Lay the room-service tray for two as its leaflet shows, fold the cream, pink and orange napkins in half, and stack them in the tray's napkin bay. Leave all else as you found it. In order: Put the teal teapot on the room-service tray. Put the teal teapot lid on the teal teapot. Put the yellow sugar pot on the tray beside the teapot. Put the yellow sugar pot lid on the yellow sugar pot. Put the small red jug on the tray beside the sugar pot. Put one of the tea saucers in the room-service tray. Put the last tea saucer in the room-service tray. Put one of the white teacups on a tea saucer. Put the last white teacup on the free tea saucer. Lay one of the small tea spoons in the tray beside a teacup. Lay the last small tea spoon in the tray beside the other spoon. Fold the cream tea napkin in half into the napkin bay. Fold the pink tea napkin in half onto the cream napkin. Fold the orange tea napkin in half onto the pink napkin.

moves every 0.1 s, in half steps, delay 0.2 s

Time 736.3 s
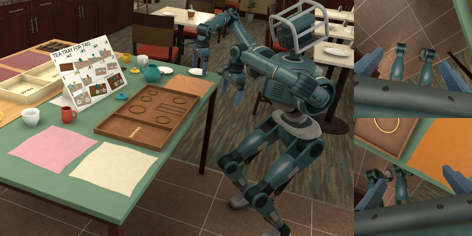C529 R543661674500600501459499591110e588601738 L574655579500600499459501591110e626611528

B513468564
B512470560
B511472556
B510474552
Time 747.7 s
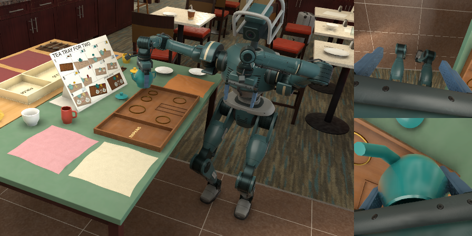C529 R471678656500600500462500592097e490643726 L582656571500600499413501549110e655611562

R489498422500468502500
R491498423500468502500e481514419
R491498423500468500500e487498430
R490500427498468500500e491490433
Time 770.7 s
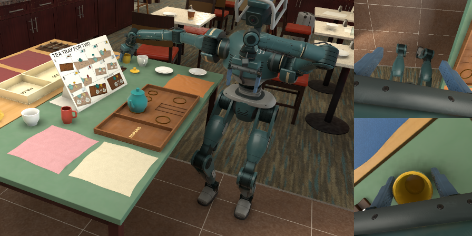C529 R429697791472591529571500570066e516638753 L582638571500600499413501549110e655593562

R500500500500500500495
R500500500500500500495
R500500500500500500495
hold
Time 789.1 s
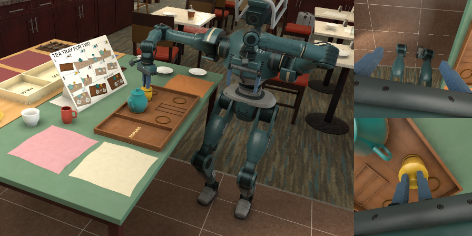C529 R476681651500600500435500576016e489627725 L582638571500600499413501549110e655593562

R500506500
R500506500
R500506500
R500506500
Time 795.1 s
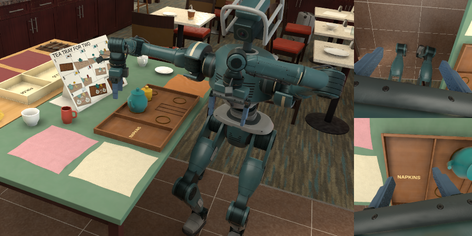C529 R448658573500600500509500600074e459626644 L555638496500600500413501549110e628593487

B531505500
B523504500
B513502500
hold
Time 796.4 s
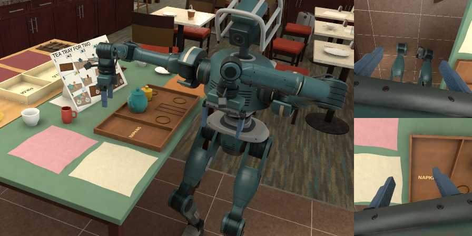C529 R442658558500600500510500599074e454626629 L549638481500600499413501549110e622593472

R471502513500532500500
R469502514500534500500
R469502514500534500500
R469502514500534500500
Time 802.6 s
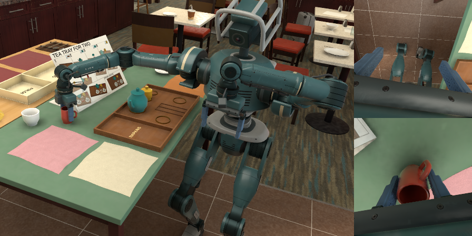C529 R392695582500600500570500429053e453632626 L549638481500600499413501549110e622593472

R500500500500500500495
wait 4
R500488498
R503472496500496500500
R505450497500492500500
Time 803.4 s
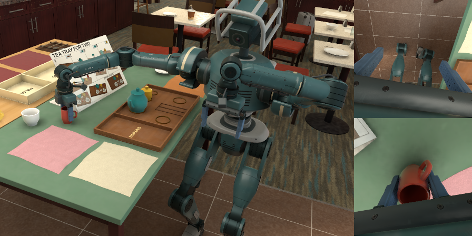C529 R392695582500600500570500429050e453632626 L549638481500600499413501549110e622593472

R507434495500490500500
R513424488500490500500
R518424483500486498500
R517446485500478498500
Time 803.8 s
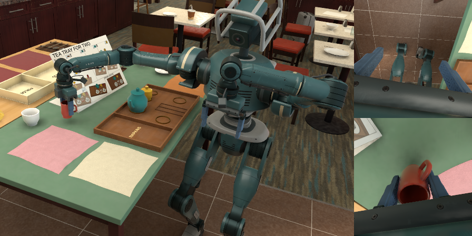C529 R393685581500600500573500432050e453630627 L549638481500600499413501549110e622593472

R513470488500468500500
R510480490500464500500
R512482490500464500500
R513482488500464500500
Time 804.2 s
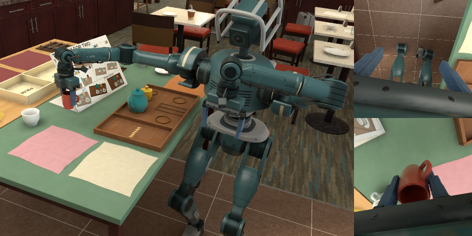C529 R397673578500600500586500448050e453629626 L549638481500600499413501549110e622593472

R515482489500464500500
R515482487500464500500
R515482489500466500500
R517482487498466500500e500490500 Le500500500
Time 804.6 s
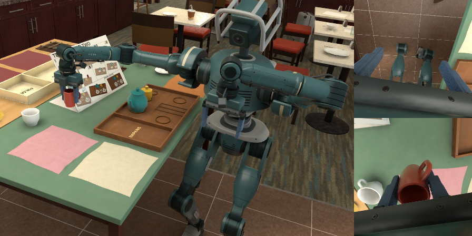C529 R400669576500600500597500474050e453629626 L549638481500600499413501549110e622593472

R517482485498464500500
R517482485500464500500
R517486485500464500500
R518486483500464500500
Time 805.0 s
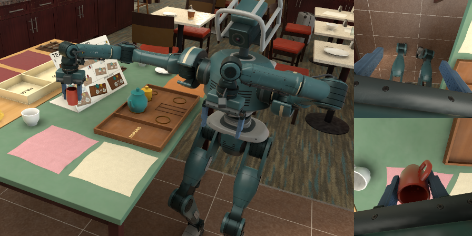C529 R403665573500600500600500497050e453627626 L549638481500600499413501549110e622593472

R518486483500466500500
R520486484500464500500
R520486484500464500500
R520488482500464500500
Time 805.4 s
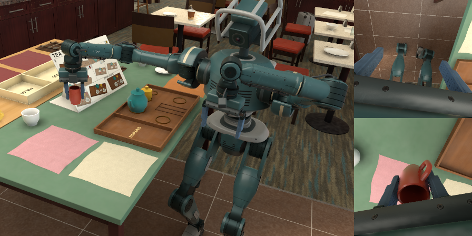C529 R407662569500600500596500528050e452627625 L549638481500600499413501549110e622593472

R522488480500466498500
R525488478500466498500
R525490478500464500500
R527490477500464500500
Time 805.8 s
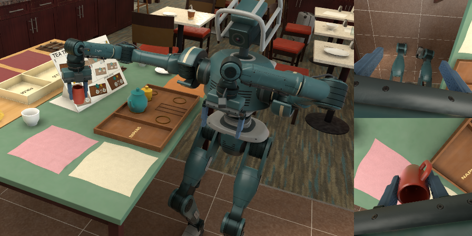C529 R412659565500600500585500553050e452627623 L549638481500600499413501549110e622593472

R527492477498464500500
R527494475498464500500
R527494475500466500500
R529494475500466500500
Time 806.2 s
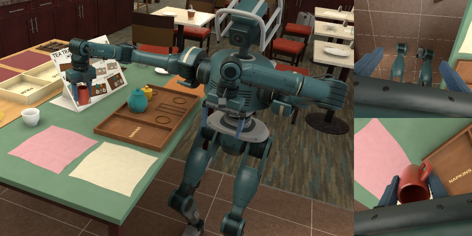C529 R418657560500600500567500574050e451627622 L549638481500600499413501549110e622593472

R529494475500464500500
R527496475500464500500
R528496473500464500500
R530496473500464500500
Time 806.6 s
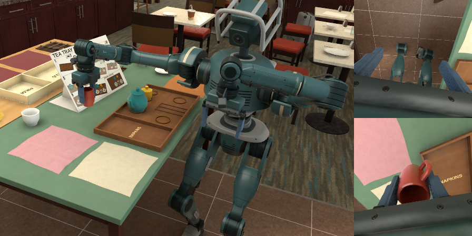C529 R423656555500600500548500588050e451627620 L549638481500600499413501549110e622593472

R529496475500464500500
R529494475500466500500
R529494475500466500500
R527496475500464500500e497494483 Le500500500
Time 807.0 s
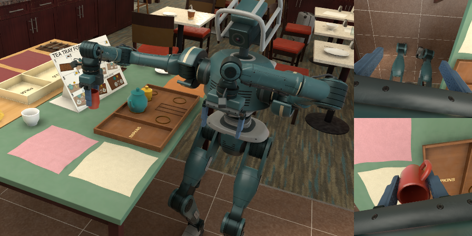C529 R430656549500600500522500598050e450628616 L549638481500600499413501549110e622593472

R528496473500464500500
R528496473498464498500
R529496475500464498500
R529496475500466500500
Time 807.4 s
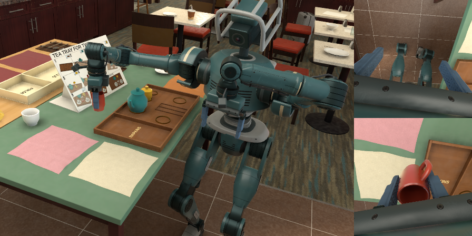C529 R437654543500600500491500600050e449627611 L549638481500600499413501549110e622593472

R529494475500466500500
R525496476500466500500
R523496478500470500500
R517496485500478500500
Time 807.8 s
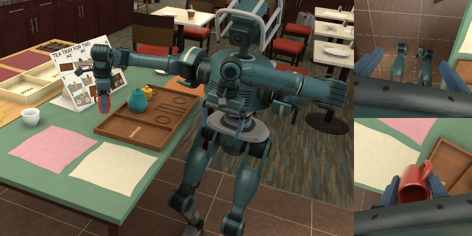C529 R443654538500600500468500595050e448627607 L549638481500600499413501549110e622593472

R512498490498486500500e499492496 Le500500500
Re500492500
hold
R500500500500500500500
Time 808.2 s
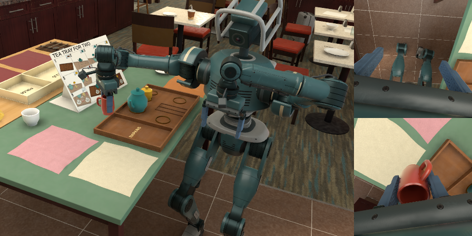C529 R447653535500600500452500588050e448627604 L549638481500600499413501549110e622593472

hold
B498500500
B490502500
B476504500
B462506500
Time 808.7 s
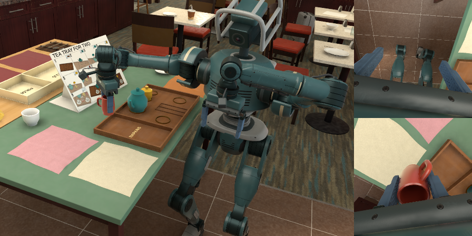C529 R447653535500600500451500587050e449626605 L549638482500600500413501549110e623593473

B453508500
B453508500
B461507500
B475504500
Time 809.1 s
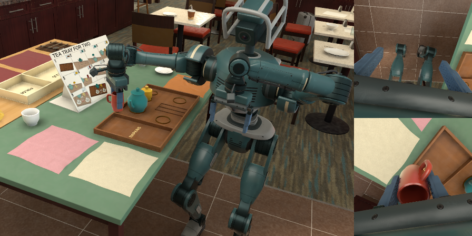C529 R458653548500600500451500587050e461626620 L561638495500600499413501549110e635593488

B491501498
B495499490
B489497478
B479496465
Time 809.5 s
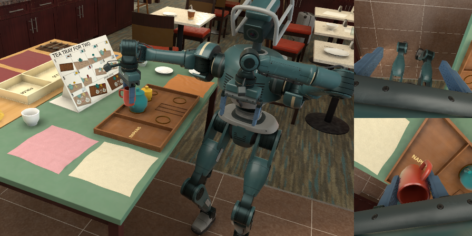C529 R464653556500600499452501588050e465626626 L567638503500600499413500550110e640593493

B471495452
B464494442
B459494434
B456494429
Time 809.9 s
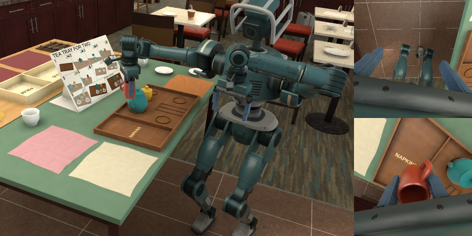C529 R463653582500600500463500593050e475626656 L558638516500600500420501560110e627593500

B455494427
B455494427
B457494429
B460494435
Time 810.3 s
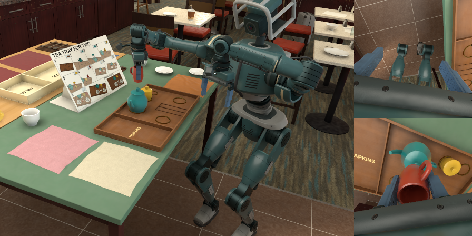C529 R470653630500600499484501599050e498626700 L549638545500600499435501576110e613593514

B465494443
B471495453
B479496465
B487498478
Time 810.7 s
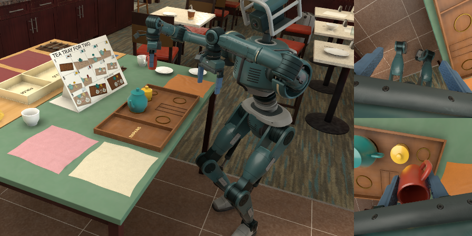C529 R483653666500600499501501600050e519627726 L546638569500600499449501586110e605593525

B495499491
hold
hold
R496504497500496500500 B499500499
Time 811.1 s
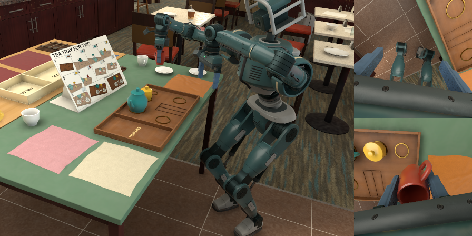C529 R491653681500600499509501600050e531627738 L546638579500600499456501590110e601593531

R495510493500490500500
R490522488500482500500
R485530483500476500500
R482534478500470500500
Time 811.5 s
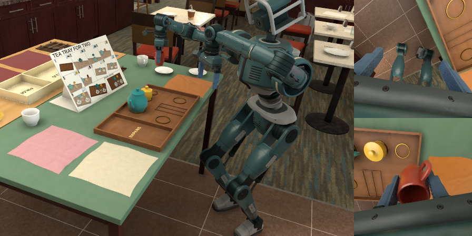C529 R490655679500600500503500600050e530627737 L546638579500600499456501590110e601593531

R482538476500468500500
R482540478500468500500
R484542480500468500500
R487546483500474502500
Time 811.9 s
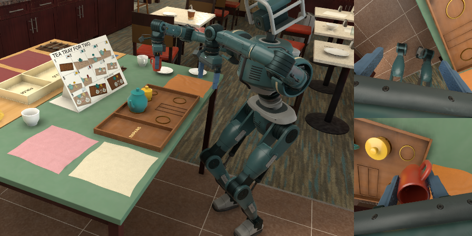C529 R486663675500600500481500598050e527630733 L546638579500600499456501590110e601593531

R490552488500482502500
R495558495500488500500
R498562498500492500500
R500558500500492500500
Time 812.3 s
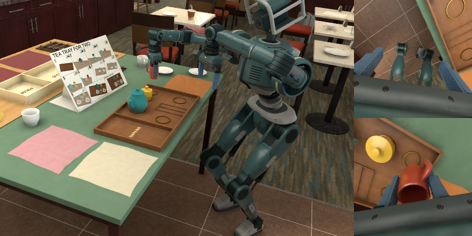C529 R483674672500600500464500593050e526634731 L546638579500600499456501590110e601593531

R500550500500494500500
R500536500500496500500
R500524500
R500512500
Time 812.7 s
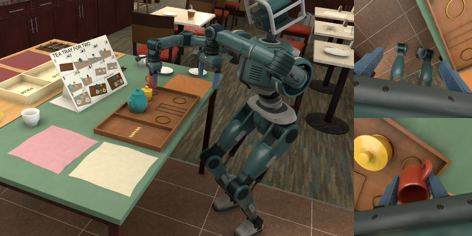C529 R483685671500600500459500591050e527636732 L546638579500600499456501590110e601593531

hold
hold
hold
hold
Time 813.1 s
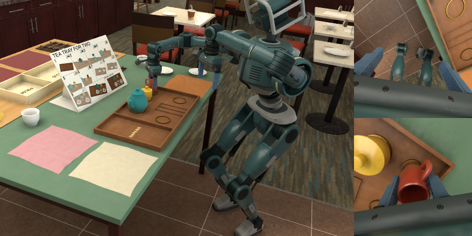C529 R483689671500600500458500591050e527638732 L546638579500600499456501590110e601593531

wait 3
R500500498
R500506498
R503510496
R502510498
R502510498
R500508500
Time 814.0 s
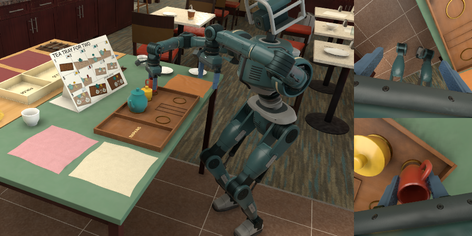C529 R484690671500600500458500591050e527638732 L546638579500600499456501590110e601593531

R500508500
R500506500
R500506500
R500506500
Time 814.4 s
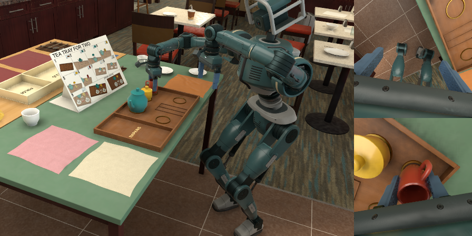C529 R484692671500600500458500591050e527639732 L546638579500600499456501590110e601593531

R500504500
R500504500
R500504500
R500504500
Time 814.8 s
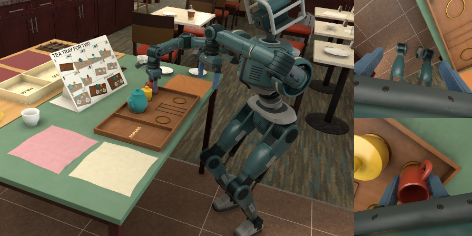C529 R484693671500600500458500591050e527639732 L546638579500600499456501590110e601593531

R500500500
hold
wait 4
R498500500500500500512
hold
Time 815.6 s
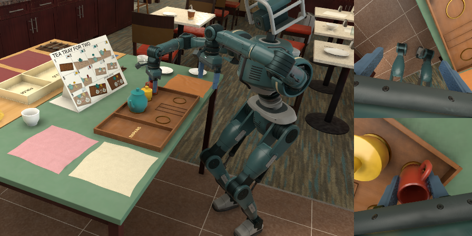C529 R484694671500600500458500591050e527639732 L546638579500600499456501590110e601593531

hold
hold
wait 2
R500490500
R500478500
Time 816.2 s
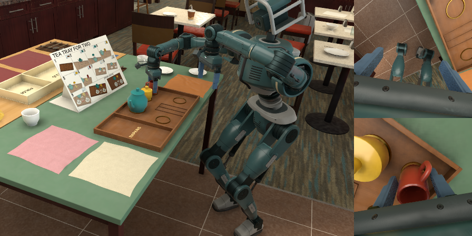C529 R484694671500600500458500591062e527639731 L546638579500600499456501590110e601593531

R500462500
R502448500
R504438503
R505436505500502500497
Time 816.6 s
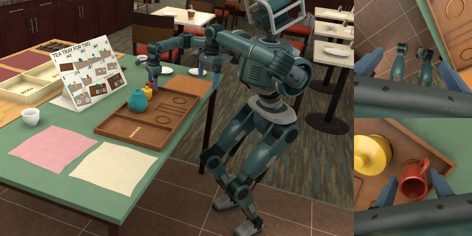C529 R484686671500600500458500591062e527637732 L546638579500600499456501590110e601593531

R508448510500512500500
R513466515500522500496
R516478520500530500500
R518480522500532500497
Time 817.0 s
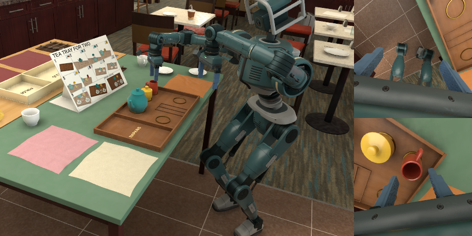C529 R486674673500600500466500594055e528634733 L546638579500600499456501590110e601593531

R520482524500532500500
R520482524500532500497
R520482524500532498500
R520484524500532498497
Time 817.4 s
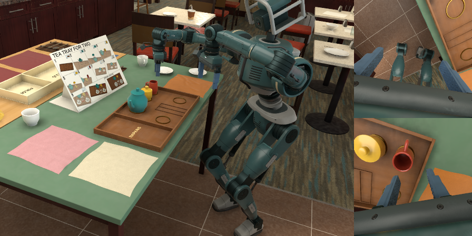C529 R489671677499600500487500599049e530632737 L546638579500600499456501590110e601593531

R520484522500528500500
R516484520500526500500
R511490515500520500500
R508494510500512500500
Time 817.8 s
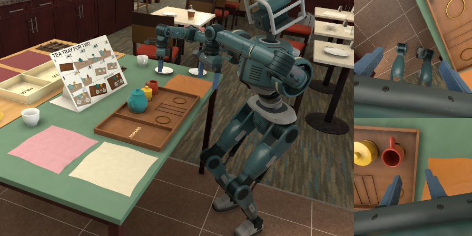C529 R493667682500600500510500599046e534631742 L546638579500600499456501590110e601593531

R505498505500506498500
hold
hold
hold
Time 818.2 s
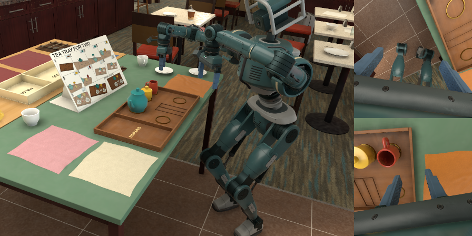C529 R495666684500600500519500598046e536630744 L546638579500600499456501590110e601593531

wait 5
B497501496
B488505485
B475510469
R504498503500500502500 B464515454
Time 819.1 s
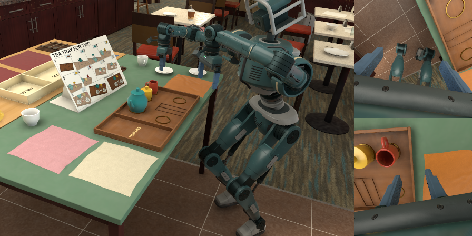C529 R496666685501600500520500598046e537630744 L546638580500600499456501590110e601593531

R504498503 B455519443
B449522435
B447523432
B449522434
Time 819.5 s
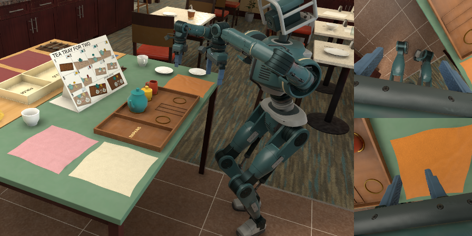C529 R527666708500600500536500593046e578630759 L558638596500600499473501596110e603593538

B454520440
B461517449
B471512463
B483507478
